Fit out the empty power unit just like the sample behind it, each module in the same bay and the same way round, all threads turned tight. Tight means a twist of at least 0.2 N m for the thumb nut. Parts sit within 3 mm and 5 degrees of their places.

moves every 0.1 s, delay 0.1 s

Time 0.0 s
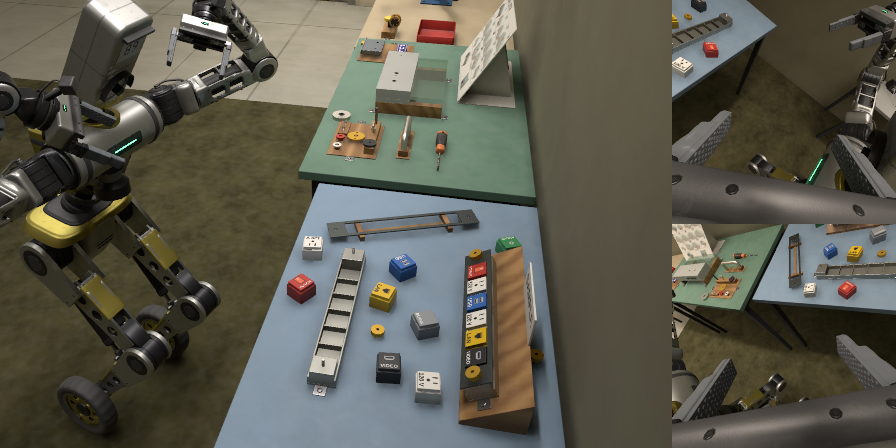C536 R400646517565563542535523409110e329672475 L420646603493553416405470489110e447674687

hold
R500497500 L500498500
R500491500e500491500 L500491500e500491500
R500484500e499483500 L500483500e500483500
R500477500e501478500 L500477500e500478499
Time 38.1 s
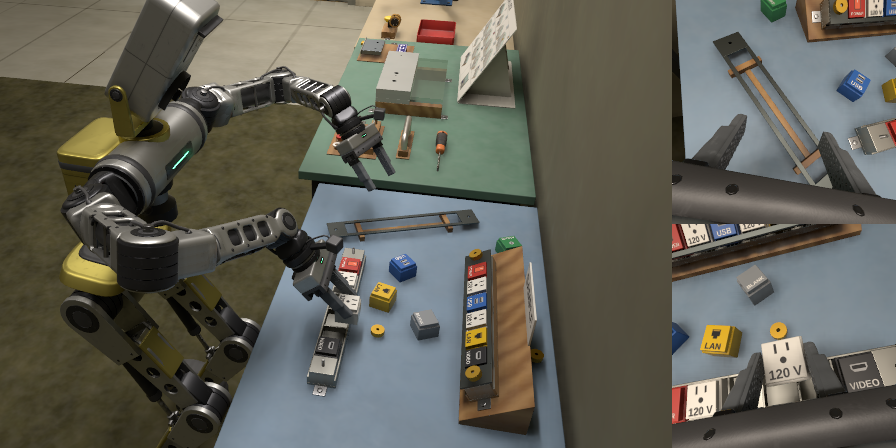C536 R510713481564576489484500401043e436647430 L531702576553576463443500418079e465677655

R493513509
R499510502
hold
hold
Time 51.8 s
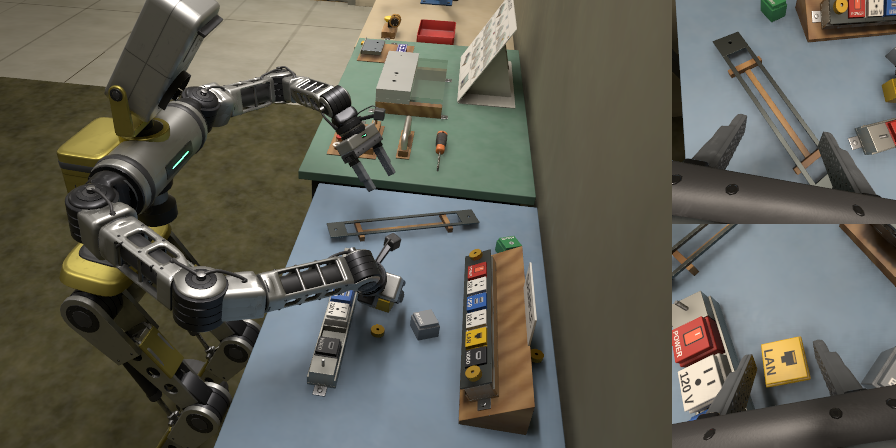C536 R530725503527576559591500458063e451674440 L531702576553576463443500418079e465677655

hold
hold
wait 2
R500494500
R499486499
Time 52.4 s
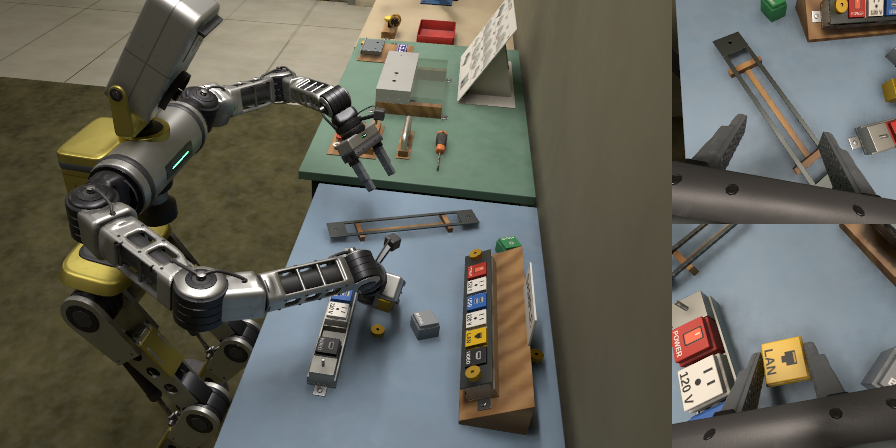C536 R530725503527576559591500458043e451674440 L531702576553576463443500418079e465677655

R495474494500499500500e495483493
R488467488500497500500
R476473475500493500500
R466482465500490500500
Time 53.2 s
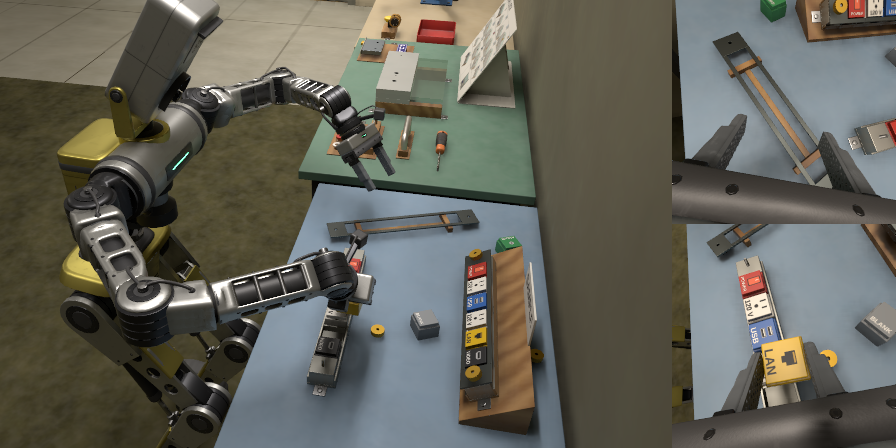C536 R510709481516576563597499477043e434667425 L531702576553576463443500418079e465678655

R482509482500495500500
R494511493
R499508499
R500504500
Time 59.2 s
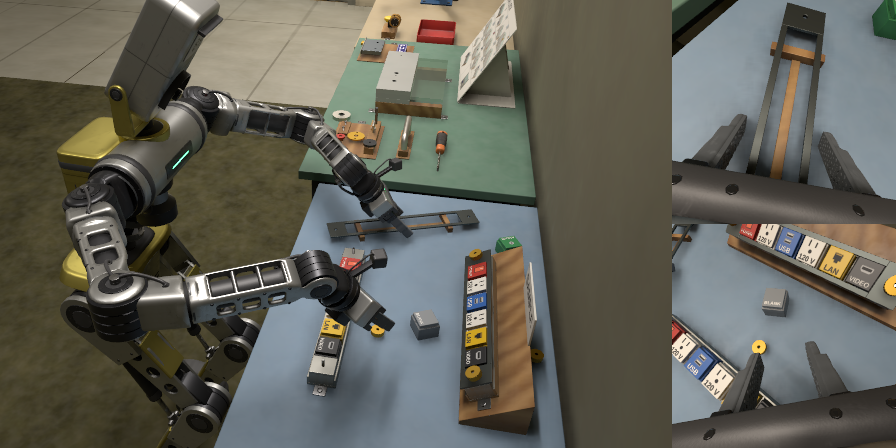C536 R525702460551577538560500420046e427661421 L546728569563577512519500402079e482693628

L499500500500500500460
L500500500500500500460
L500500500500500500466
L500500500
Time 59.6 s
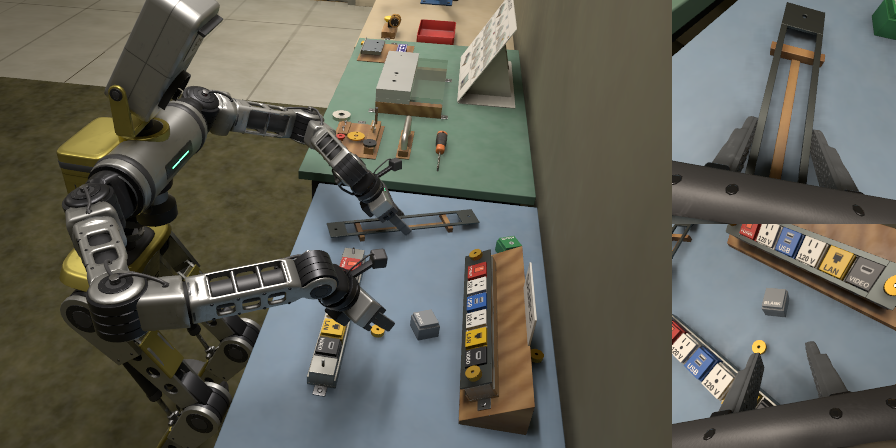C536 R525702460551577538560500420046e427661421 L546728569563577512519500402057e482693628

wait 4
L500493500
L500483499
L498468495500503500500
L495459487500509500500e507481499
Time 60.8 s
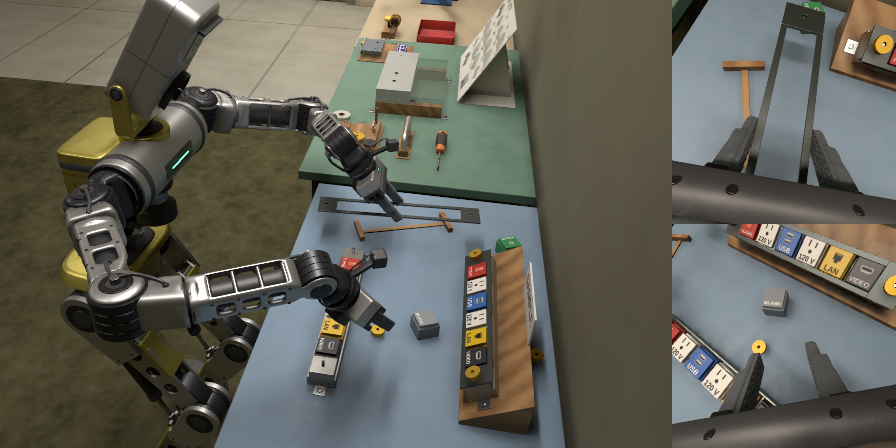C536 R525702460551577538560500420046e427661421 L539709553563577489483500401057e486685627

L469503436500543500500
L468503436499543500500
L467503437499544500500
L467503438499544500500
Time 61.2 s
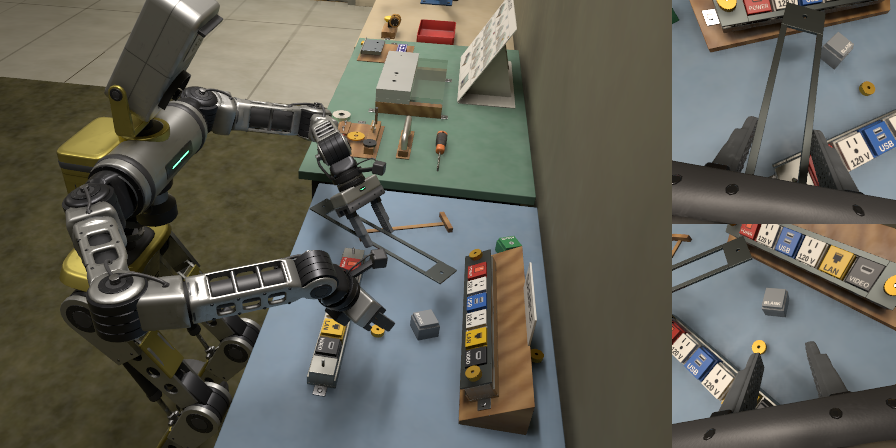C536 R525702460551577538560500420046e427661421 L526710525543577453426500433057e488687621

L466503439500543500500
L466504440500543500500
L469505446499539500500
L474507456499533500500
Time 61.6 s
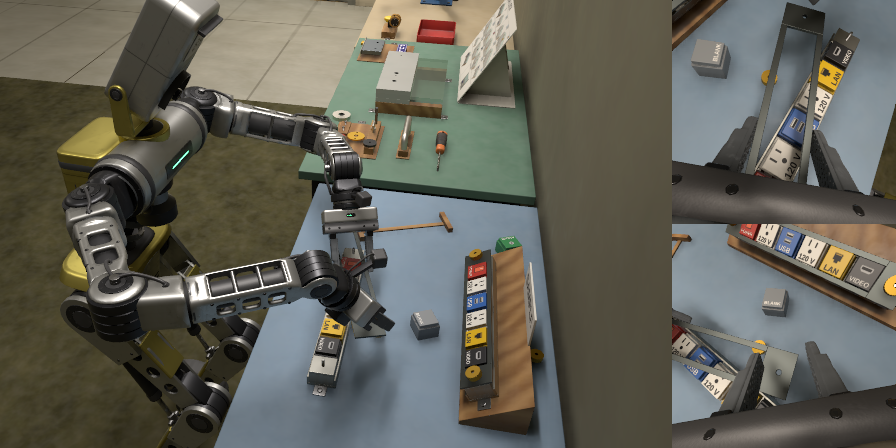C536 R525702460551577538560500420046e427661421 L512712499505577436400500492057e492687604

L484512474500520499500
L493515490500508499500
L499510499
hold
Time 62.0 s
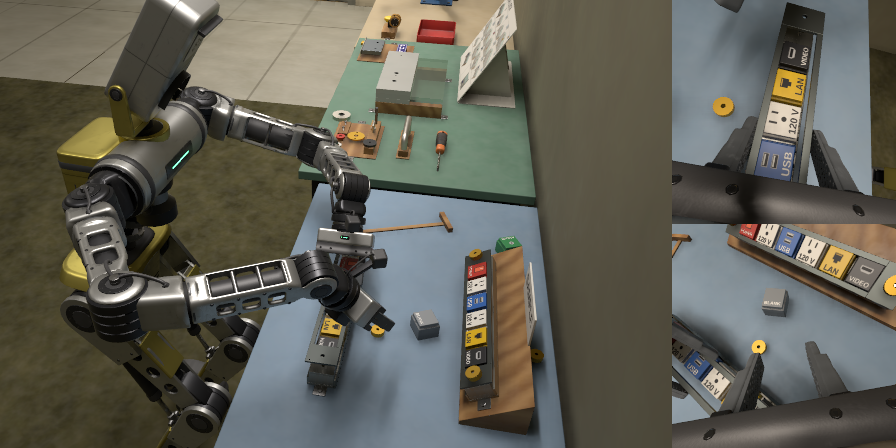C536 R525702460551577538560500420046e427661421 L506717489489577437402500517057e492689591

L501500501500500500500
hold
L500500500
hold
L500502500
L501504500
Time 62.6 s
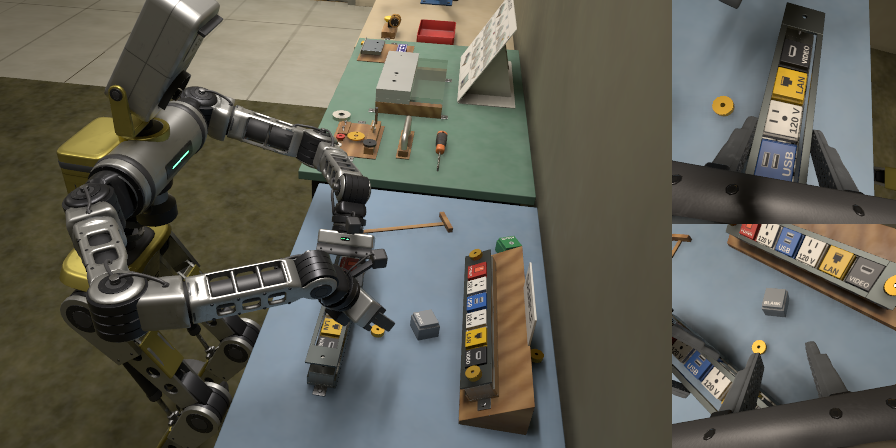C536 R525702460551577538560500420046e427661421 L506717489489577437402500517057e491689592

L501505501
L500505500
L500505500
L500505500
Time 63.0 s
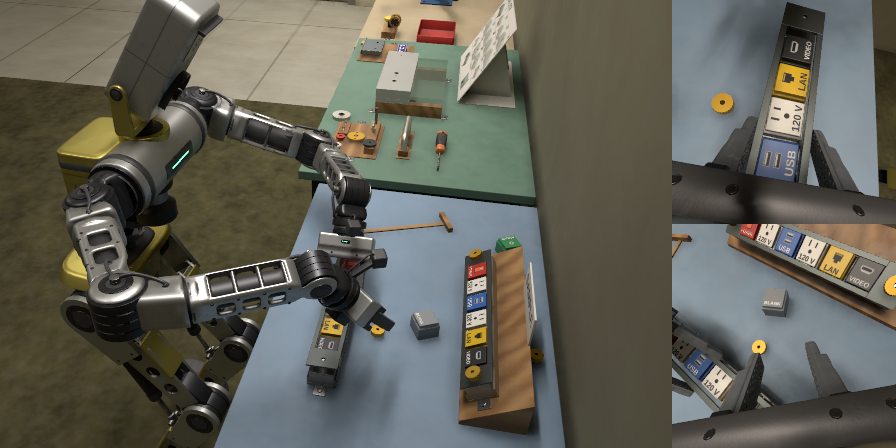C536 R525702460551577538560500420046e427661421 L507719489489577437402500517057e491690592

L500507499
L500504499
L499504499
L499504499
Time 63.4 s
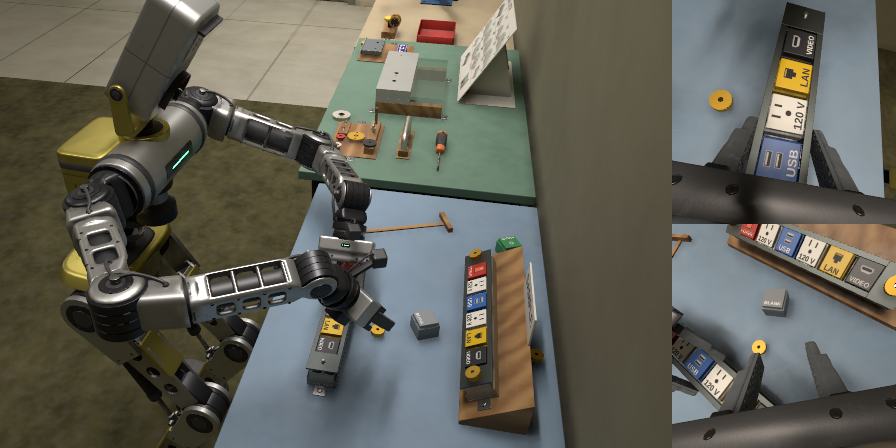C536 R525702460551577538560500420046e427661421 L507721489489577437402500517057e491691592

L500505499
L500505499
hold
hold
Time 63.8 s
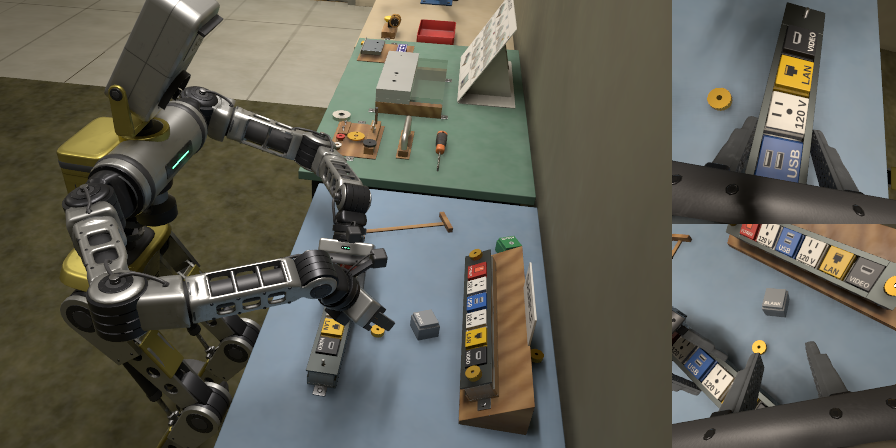C536 R525702460551577538560500420046e427661421 L507723489489577437402500517057e491692592

L500500500
hold
hold
hold
L500500499500500500515
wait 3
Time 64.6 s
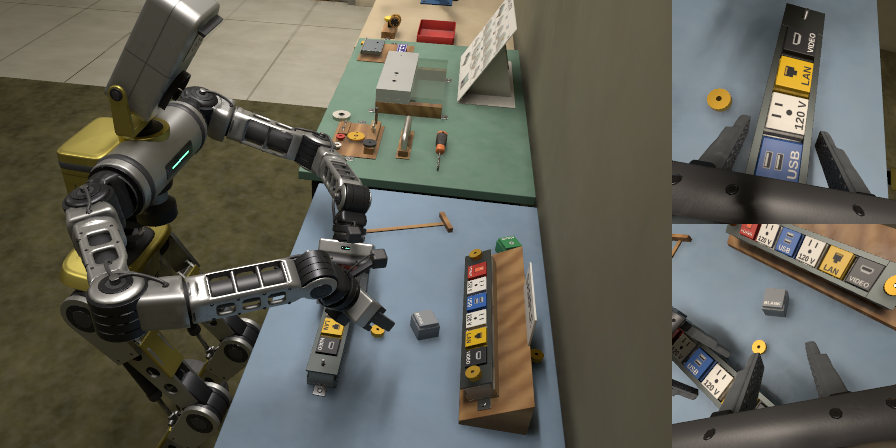C536 R525702460551577538560500420046e427661421 L507723489489577437402500517072e491692592

L500498501
L500493500
R500502502500502500500 L501484501
R501506506500505500500 L503470503
R502512512499509500500 L509461510500500500497
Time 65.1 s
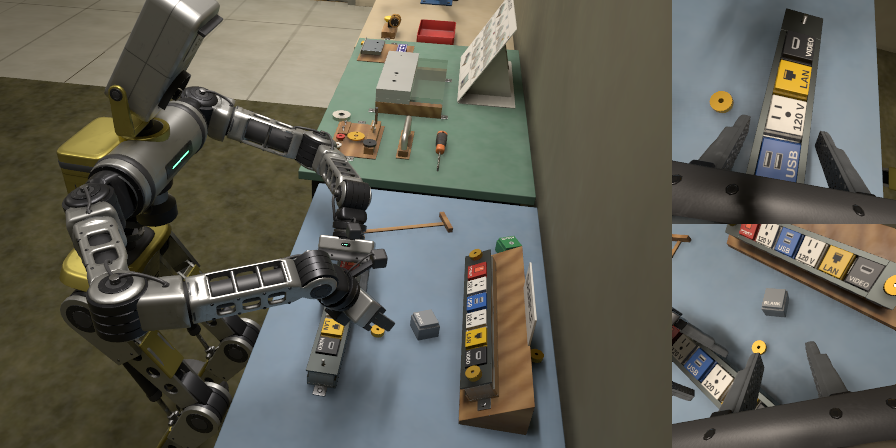C536 R525702461552577538559500419046e427661421 L507719489489577437402500517072e491691592

R504521522499515501500 L519463522
R505528530499520502500 L530472533500499500500
R505531533500522502500 L537485540500498501500
R504528529500520501500 L541494544500498501496
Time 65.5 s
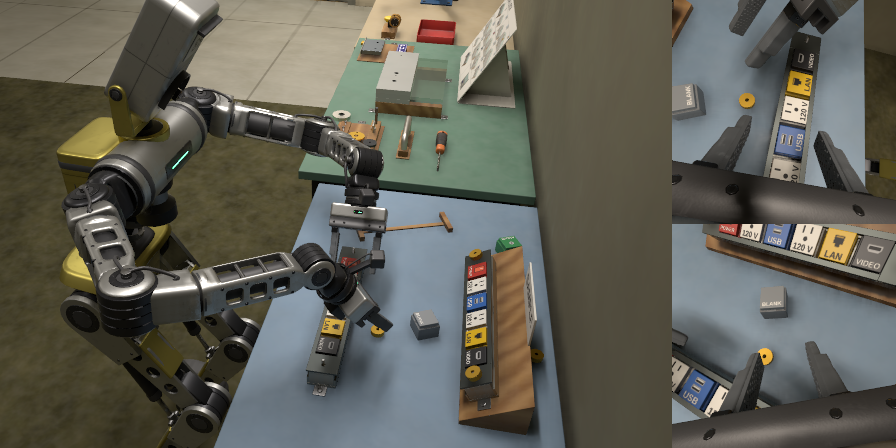C536 R526711470557578525541500409046e431660423 L514704498490577437401501517069e493683597

R503520520500515500500 L542498545
R502511511500509500500 L542499545500499500497
L542499545500498499500
R500501500 L540499544
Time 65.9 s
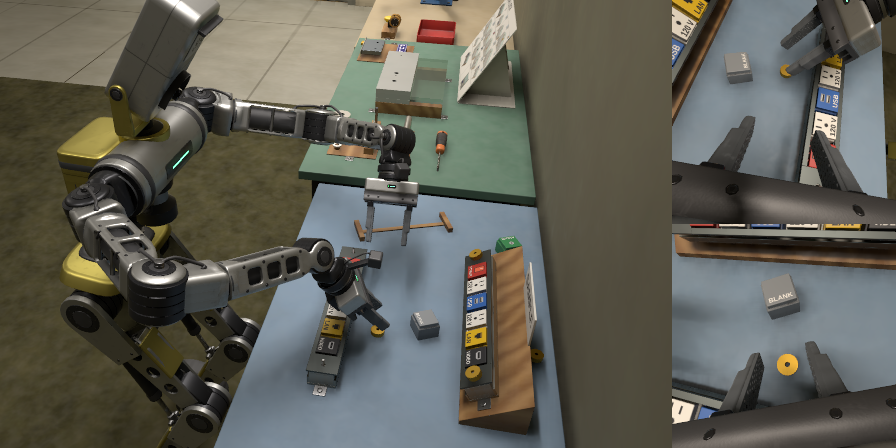C536 R527720479561578512520500402046e439660429 L532702518490576436401500515062e493681606

L536499539501499500500
L530499532
L520499522500499500500
L512500512500499500497
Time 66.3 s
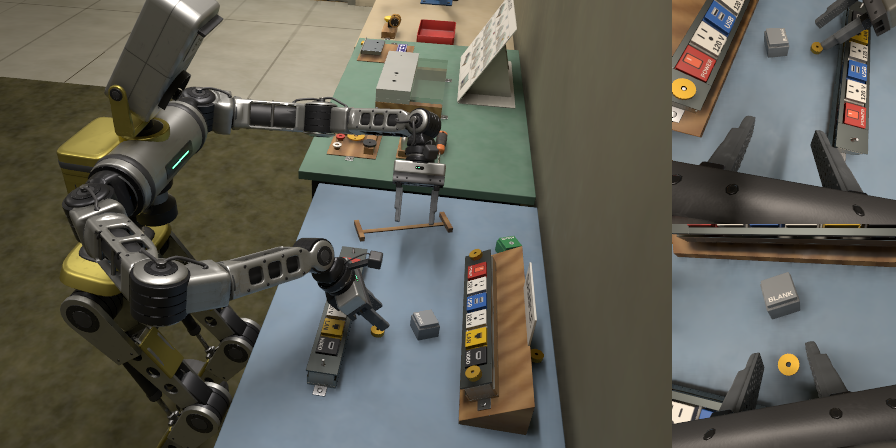C536 R527720479561579512519500402046e439661429 L548702535491577436401500513062e493677608

L505500505
hold
L500500500
hold
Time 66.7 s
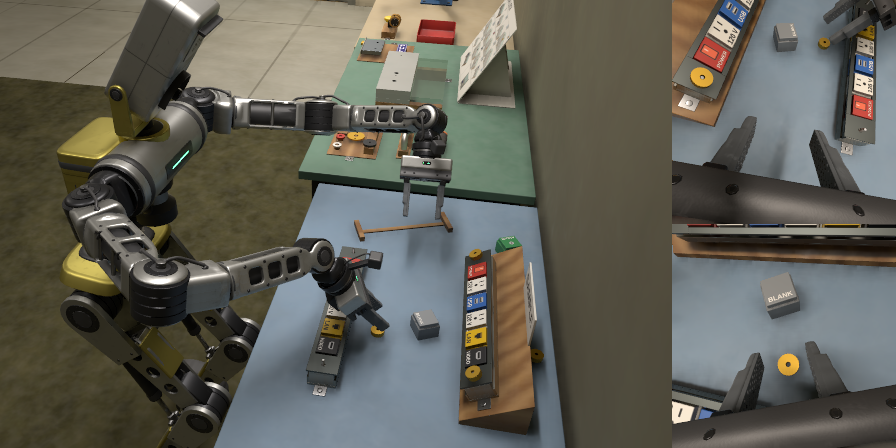C536 R527720479561579512519500402046e439661429 L551702539492577436401500512059e493676608

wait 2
R500508500
R501517500
R501521500
R500519500
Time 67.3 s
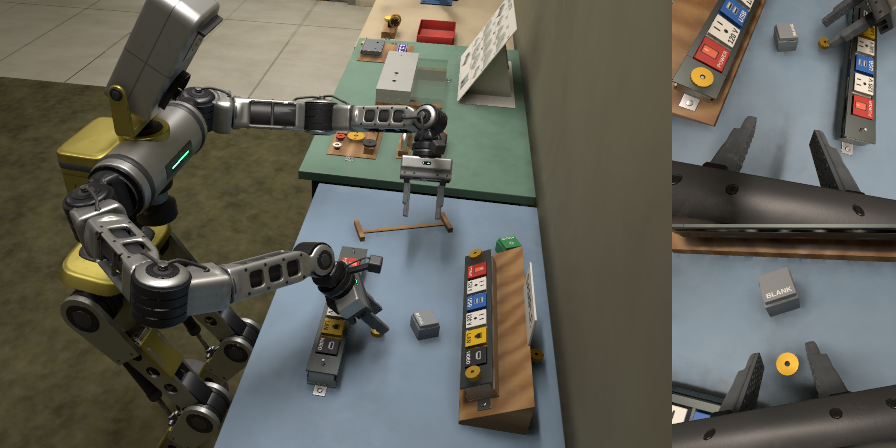C536 R528723479561579512519500402046e440662429 L551702539492577436401500512059e493676608

R499512500
hold
hold
R500500501500500500468
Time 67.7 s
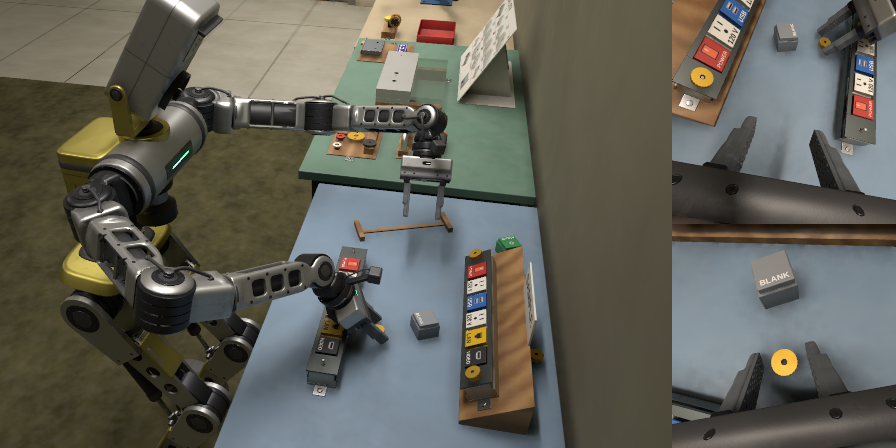C536 R528729479561579512519500402046e440665429 L551702539492577436401500512059e493676608

hold
R500500500
hold
hold
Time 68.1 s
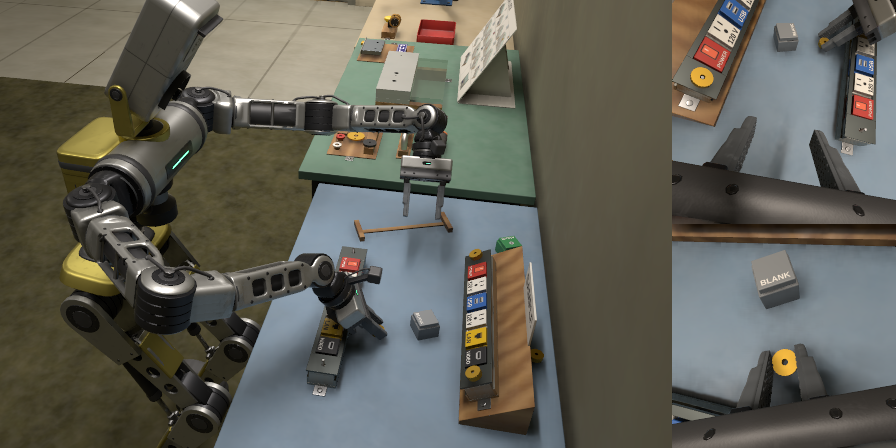C536 R528729479561579512519500402024e440665429 L551702539492577436401500512059e493676608

hold
R500493500
R500486502500499500500e499489500
R498478512500497500500
R495473525500495500500
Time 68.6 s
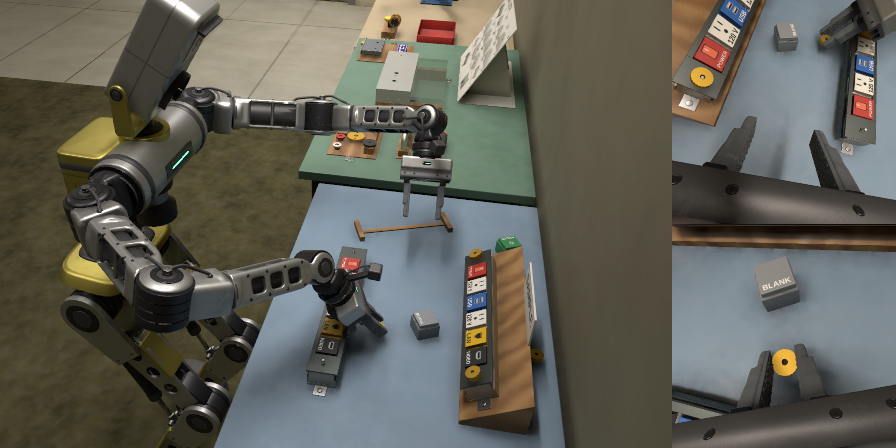C536 R528726479561579512520500402024e440663429 L551702539492577436401500512059e494676608

R492476541500491500500
R489484554500488500500
R488488559500487500500e519492518
R488488559500487500500e521490522
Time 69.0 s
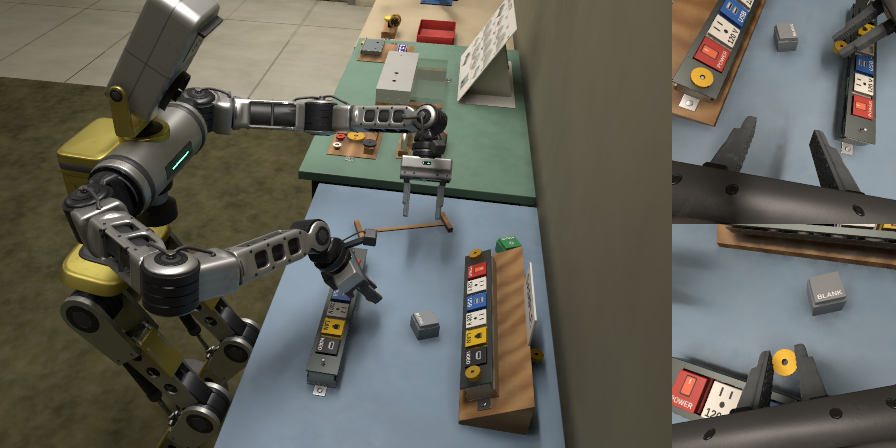C536 R524716496559579519532500405024e444659433 L551702539492577436401500512059e494676608

R488488559500487500500e521491524
R488489557500488500500e520493525
R489493551500489500500e518496524
R491498542501491500500e515500521
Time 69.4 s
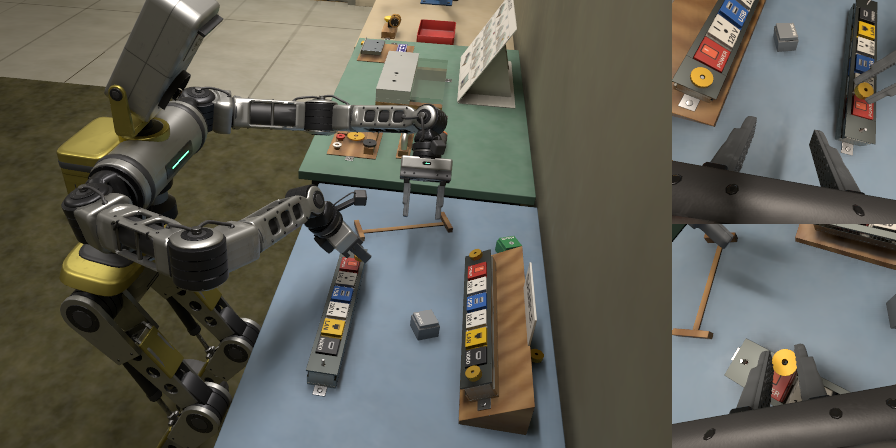C536 R518711521554579530549499413024e453655444 L551702539492577436401500512059e493676608

R495506525501494500500e509504512
R499511509
R500508501
hold
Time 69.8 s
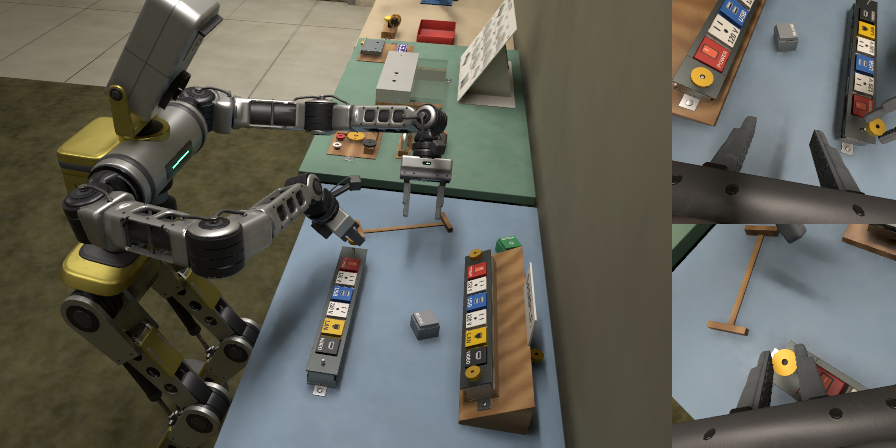C536 R516713533551579535557500418024e457656450 L551702539492577436401500512059e493676608

hold
R500501499
R500502499
R500504499
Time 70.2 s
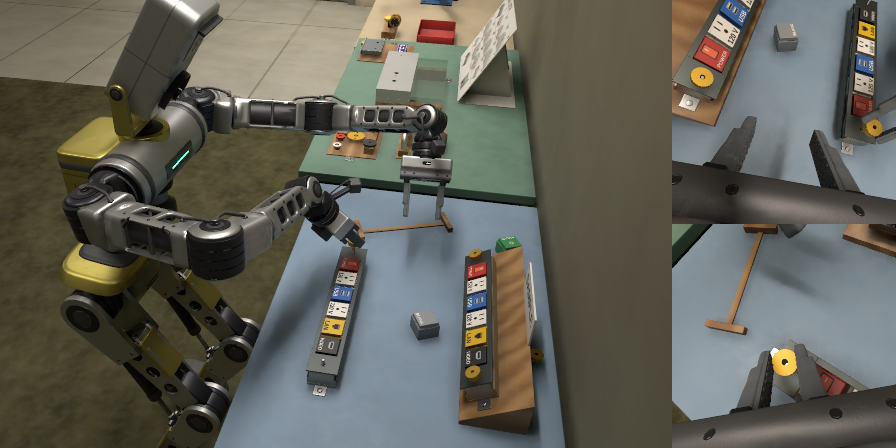C536 R516714533551578535557500418024e457656450 L551702539492577436401500512059e493676608

R500505499
R500505499
R500505500
R500505500
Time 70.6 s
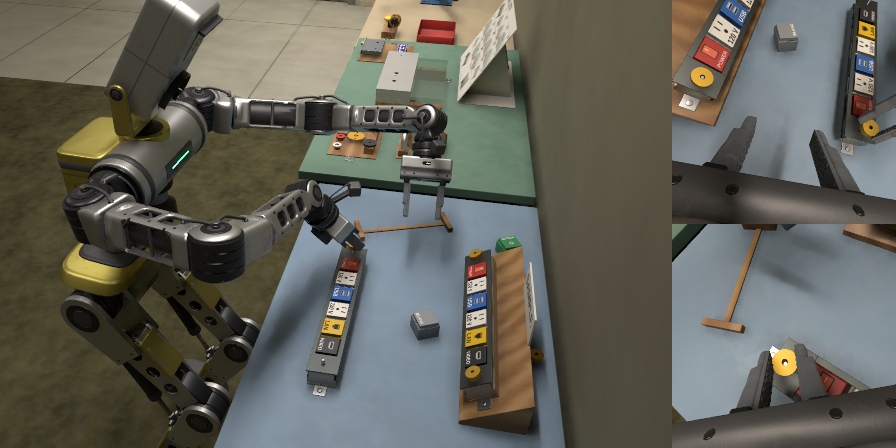C536 R516716533551578535557500418024e457658450 L551702539492577436401500512059e493676608

R501506500
R501505500
hold
R501500499
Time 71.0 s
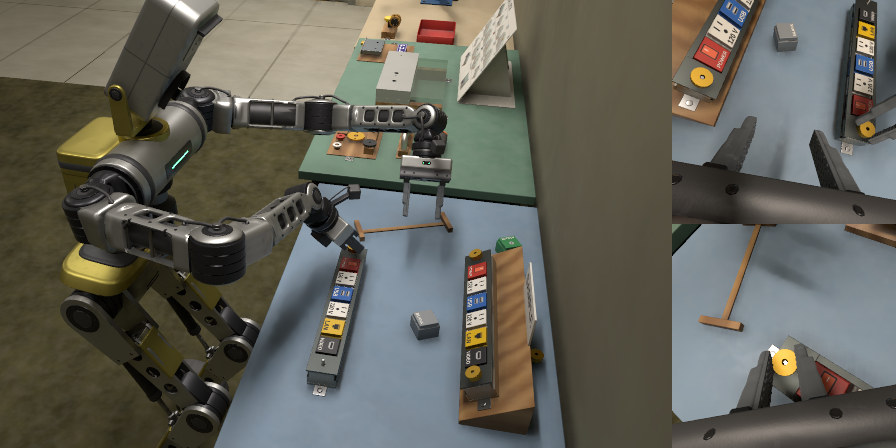C536 R516718533551578535557500418024e458659450 L551702539492577436401500512059e493676608

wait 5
R501500499500500500520
hold
hold
hold
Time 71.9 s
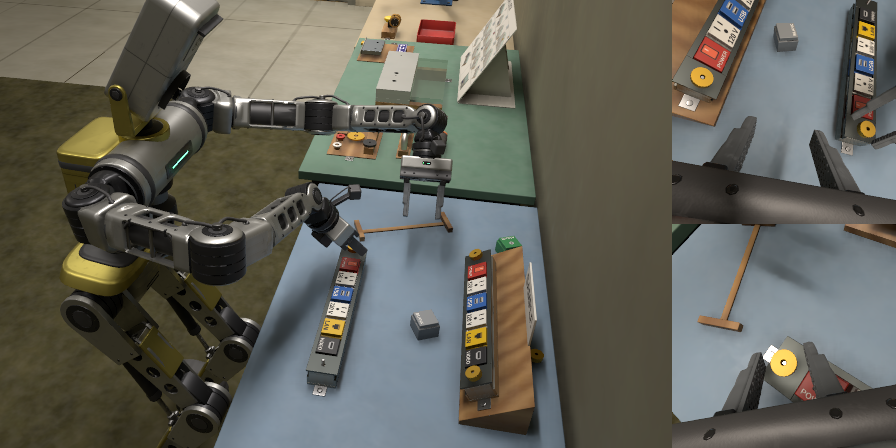C536 R516718533551579535557500418044e458659450 L551702539492577436401500512059e493676608

R500496501499499500500 L500498503500498500500
R499489501499497501500 L501496508500494500500
R496486502497490504505 L502490519500486500496
R492487504493478507500 L503484531500478500500
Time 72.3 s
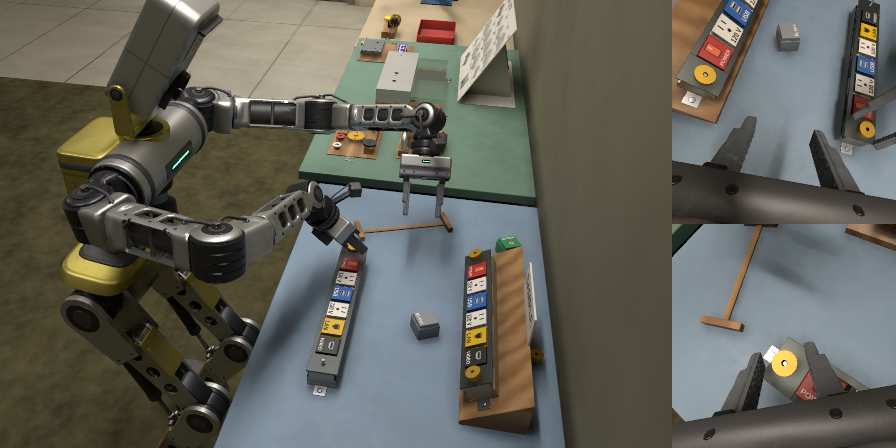C536 R516716533550579536559499419044e458657450 L551701540495577436400500508059e493676610

R488490506490468509507 L504480539500472500494
R485493507487462510500 L504479541500471500500
R484498506485459509505 L503481534500475500500
R485500504484458506500 L502487523500483500500
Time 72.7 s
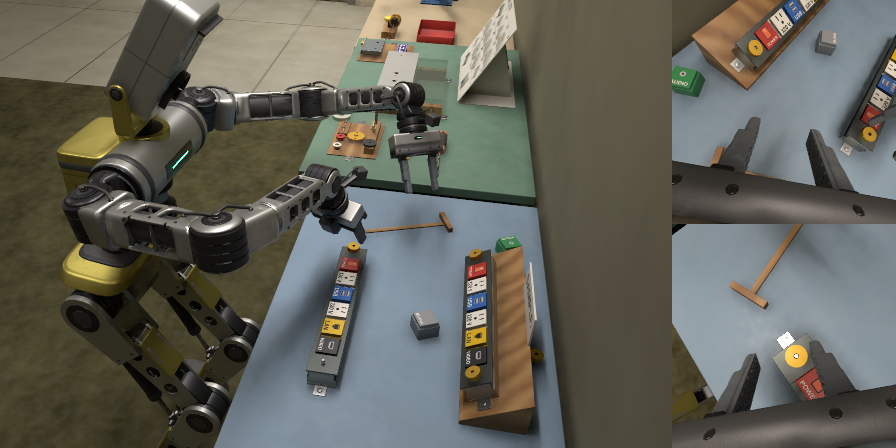C536 R511711535523589539587499451055e459655453 L552693556519577439405500470052e487676629

R487500503483459503505 L502493512500491500500
R488500502483459501500 L501498505
R490500502483459498506 L500500502500499501500
R491500501483459495500
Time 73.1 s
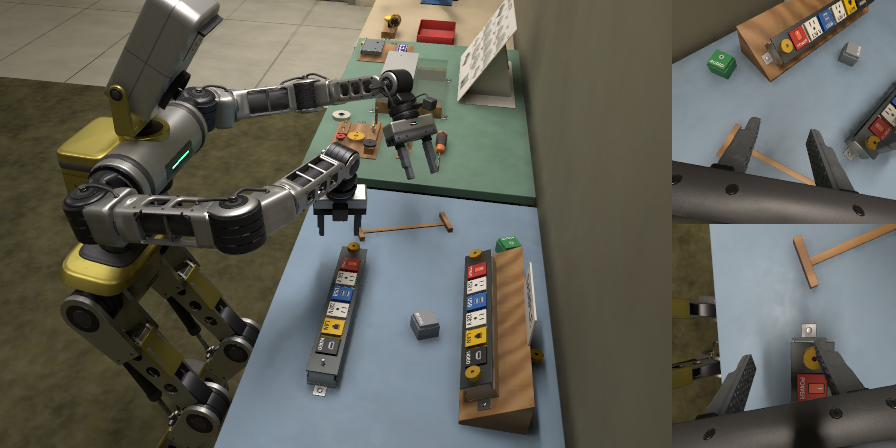C536 R505711536498598521599500511065e464654466 L553689563530577443411500454052e484674635

R492500501484459492505
R494500502485459490500
R495499503487460488506
R495499504489460487500
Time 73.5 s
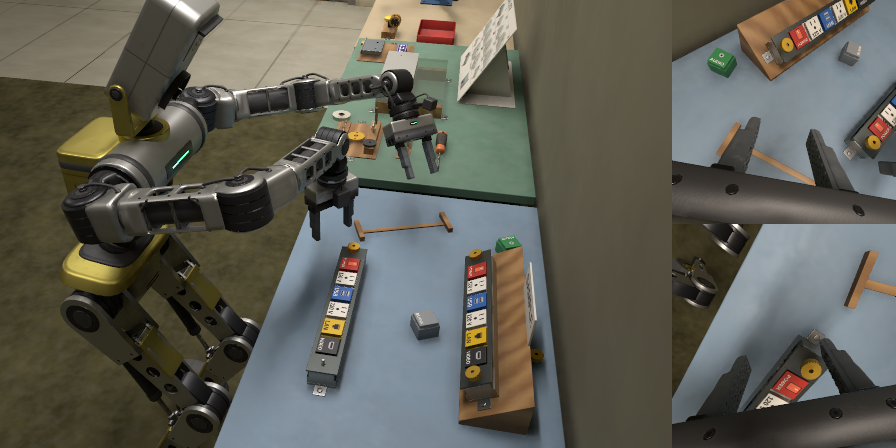C536 R502711537504600496574499567076e466650475 L553689563529577443411500454052e484674635

R496498505492461486504
R497498506494464486500e495488493
R497499505496472489500
R498499504498481492500
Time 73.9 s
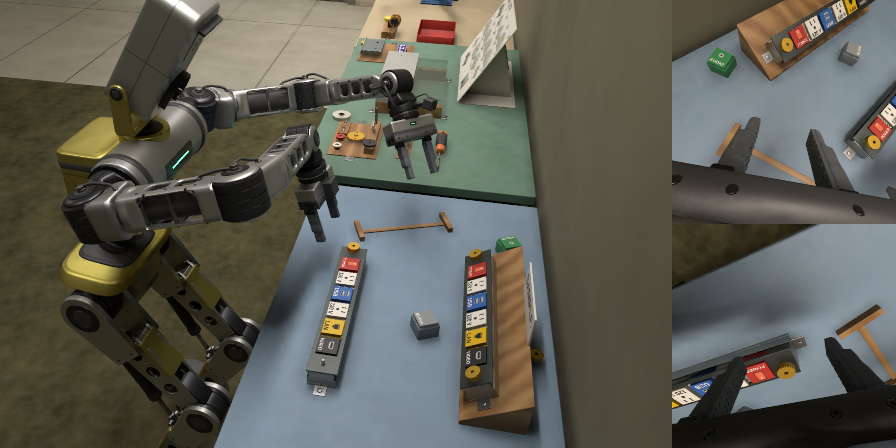C536 R500710539529595493524500597086e464645475 L553689563529577443411500454052e484674635

R499499503500490496500
R499500501500496499500
R500500500500499500503
hold
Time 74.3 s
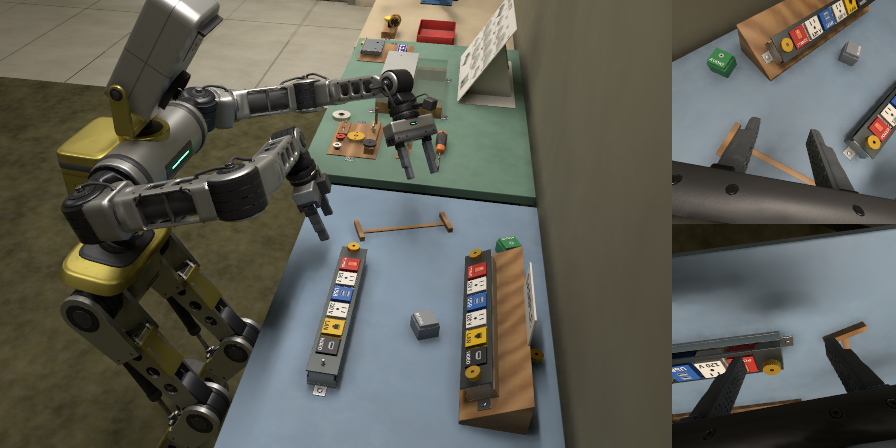C536 R499710540537593498505500600086e463644473 L553689563529577443411500454052e484674635

hold
hold
hold
B503500505
B511500518
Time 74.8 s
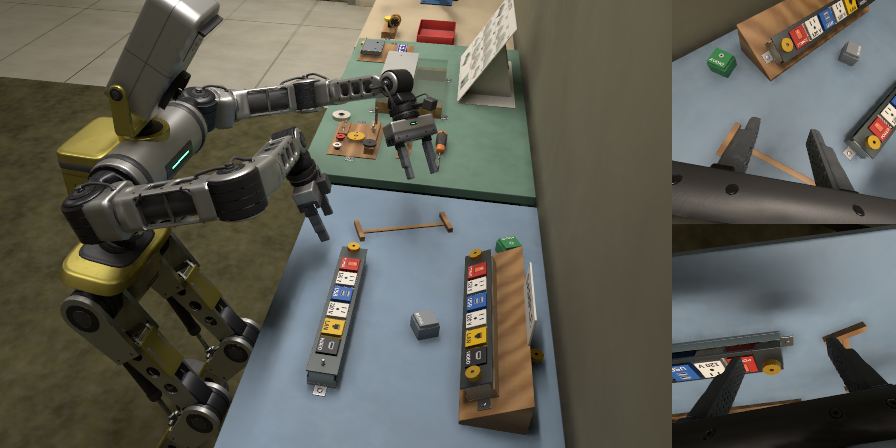C536 R499710540537593498505500600089e463644472 L553689563529577443411500454052e484674635

B522501536
R501501501 B532502551
L501501502 B536502559
B535501557
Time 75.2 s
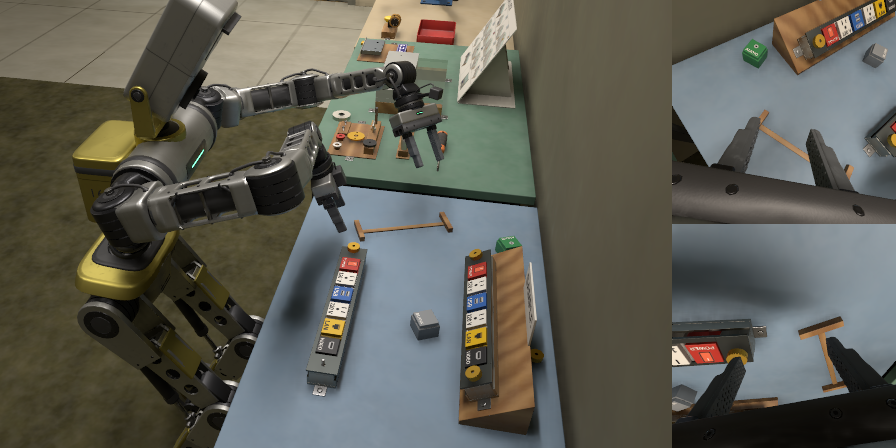C536 R509710551537593502493500600089e478644478 L560689580536577447417500444052e483674641

B530501548
B520501533
L500500499 B508501514
L499499498
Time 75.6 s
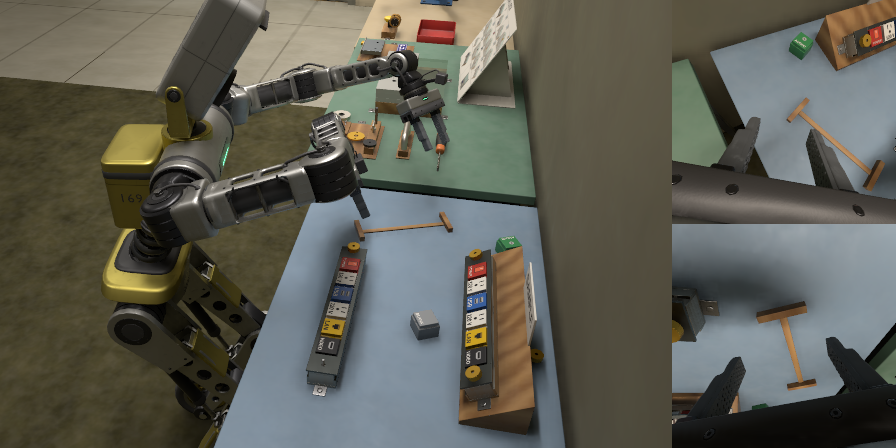C536 R519710564536593507481500598089e500644489 L566690599542577452425499434052e481674651

R499499499
hold
hold
hold
R500505500
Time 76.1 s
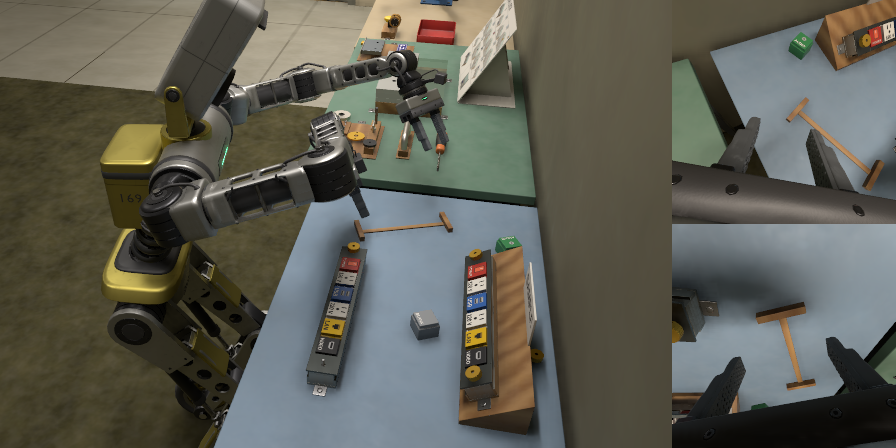C536 R518710563537593507481500598089e500644489 L565689598542577452425500434052e481674651

R500511500
R500522501
R501530501
R501534501
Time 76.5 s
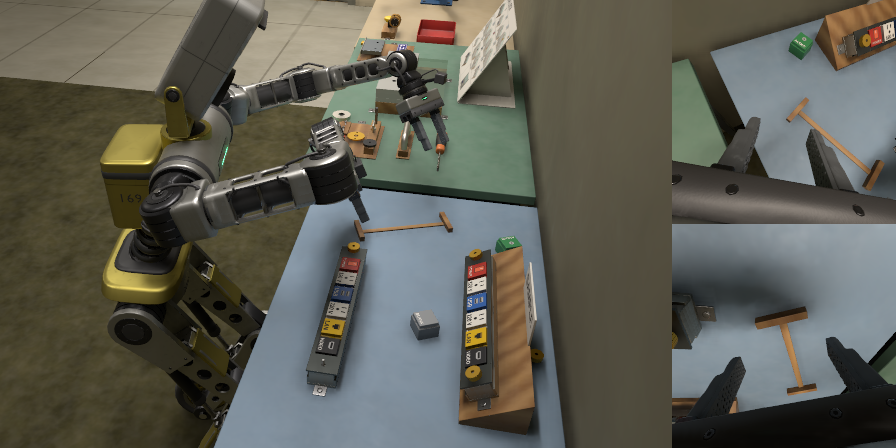C536 R518715564537593507481500598089e501647490 L565689598542577452425500434052e481674651

R500533501
R499525501501499500500
R500515500
R500506500500500500500
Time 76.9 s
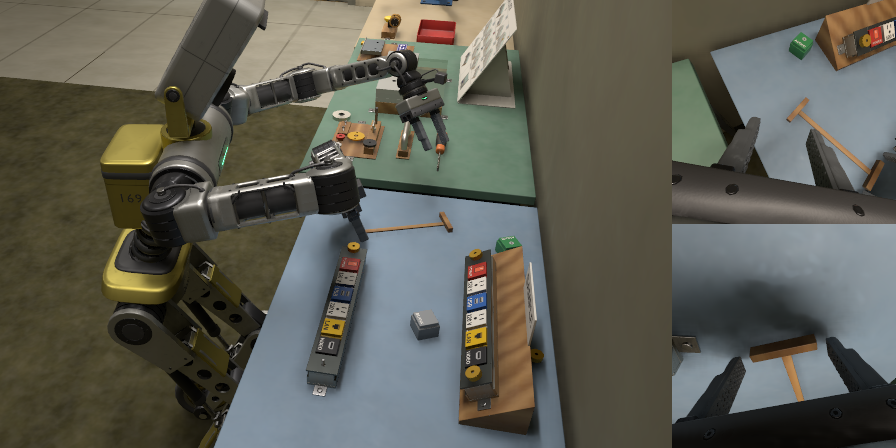C536 R519728564537593507481500598089e503654492 L565689598542577452425500434052e481674651

hold
hold
R500500499500500500461
hold
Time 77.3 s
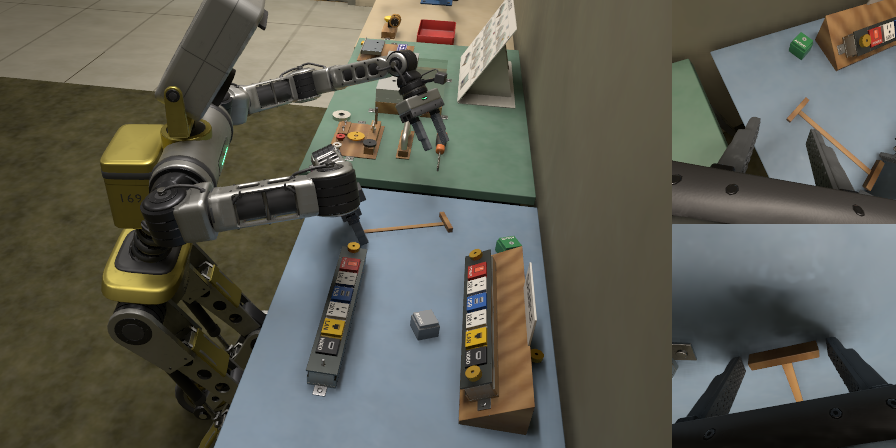C536 R519730564537593507481500598089e503655492 L565689598542577452425500434052e481674651

R500500500
hold
hold
hold
R500492500
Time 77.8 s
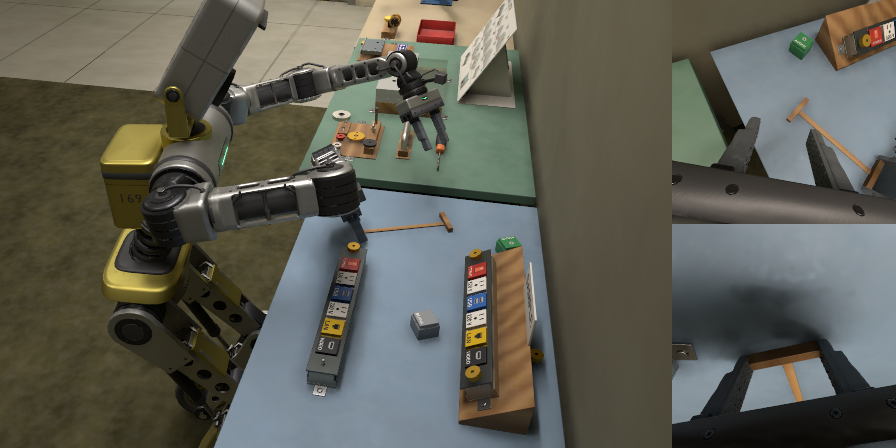C536 R519730564537593507481500598071e503655492 L565689598542577452425500434052e481674651

R500482500
R503467499500504502500
R506455497499509505500
R511448493499518512500
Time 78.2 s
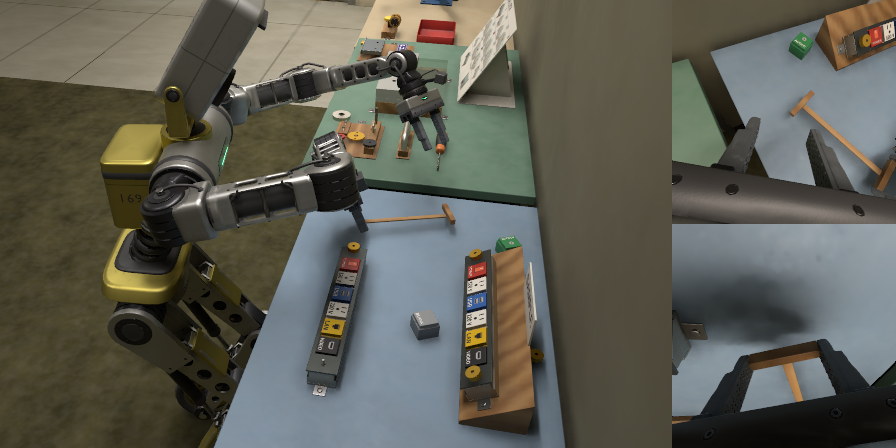C536 R519720564535594506485500599071e502651491 L565689598542577452425500434052e481674651

R515447491500527518500
R518450491503533521500
R519454492506535522500
R521455492509536522500
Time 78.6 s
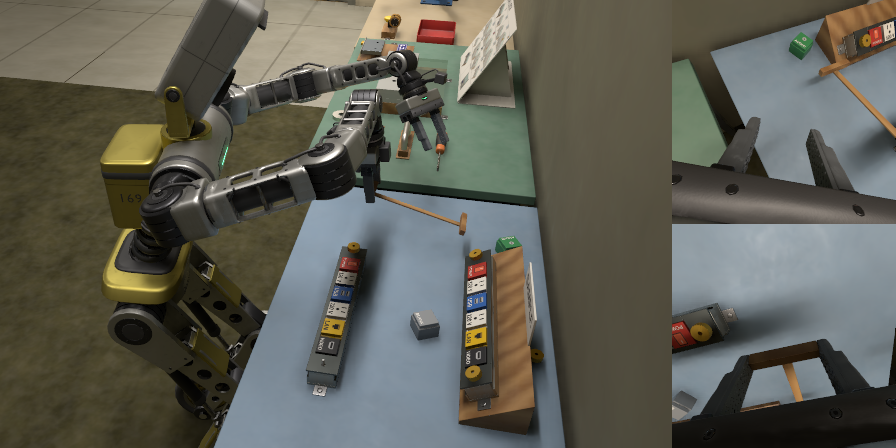C536 R526697560508600498527499596071e500644492 L565689598542577452425500434052e481674651

R522456493512537521500
R524457494514538518500
R526459494516538515500
R527461492519538512500
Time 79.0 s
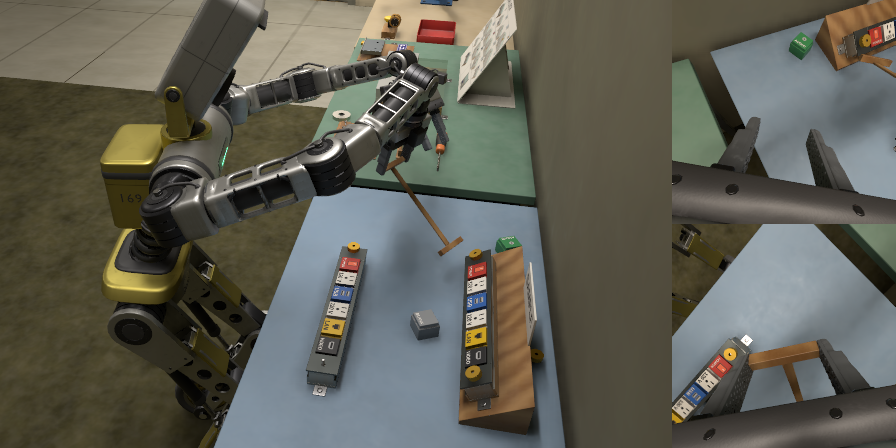C536 R536678557482596521575500567071e500643494 L565689598542577452425500434052e481674651

R529464490520538510500
R531467488521538507500
R533471487521538504500
R534474483521539500500e492501449
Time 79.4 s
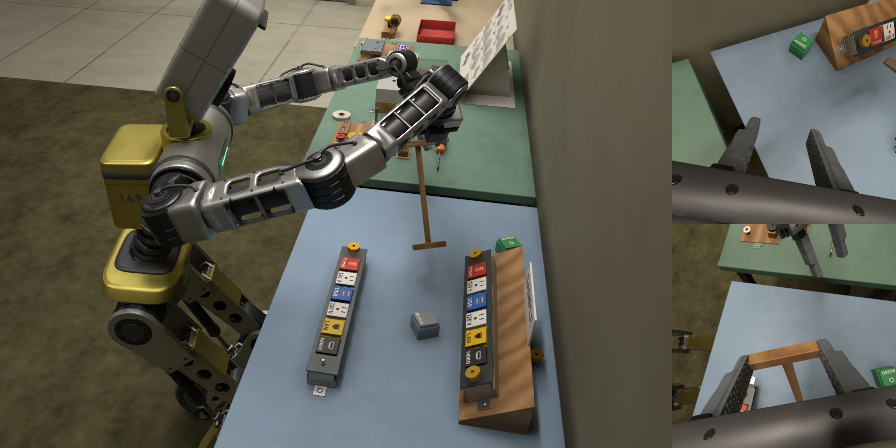C536 R549663553492582557599499515071e500643483 L565689598542577452425500434052e481674651

R535476480520540498500e487500449
R536478477519540495500e484499453
R537482475518539492500e482496460
R534486474515536490500
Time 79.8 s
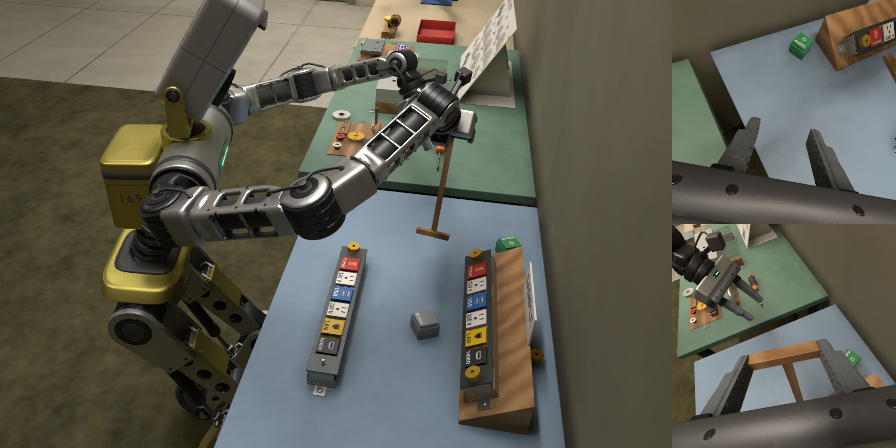C536 R565653544535561571590499456071e495643462 L565689598542577452425500434052e481674651

R530489474512533490500
R527490475510531490500
R524491476508528490500
R522492477507527490500
